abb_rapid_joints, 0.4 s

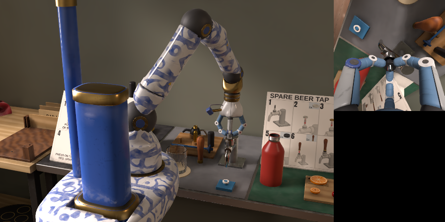R joints 60 28 35 114 -23 45 -21, 412 -215 144, 0 0 -100, 99 17 0, 20, tips 0 -18 132, 18 8 132, -14 9 132. Torso joints 582. Base. Camera -1066 -548 786, 87 35 -34, 37 -93 -1
MoveAbsJ [60.3,28.2,35.5,114.0,-23.0,45.0,-21.3], vmax, fine, tool0;
g_MoveTo 20.0;
Set_thumb [0.0,-17.6,132.2];
Set_index [17.6,8.1,132.2];
Set_middle [-14.4,9.1,132.1];
Set_torso [582.0];
Set_base [0.0,0.0,0.0];

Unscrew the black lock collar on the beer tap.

MoveAbsJ [68.6,31.6,46.4,114.1,-31.3,47.5,-65.7], vmax, fine, tool0;
g_MoveTo 4.8;
Set_thumb [0.0,-12.0,128.9];
Set_index [8.2,4.2,126.1];
Set_middle [-5.7,6.0,127.1];
Set_base [0.0,0.1,0.0];
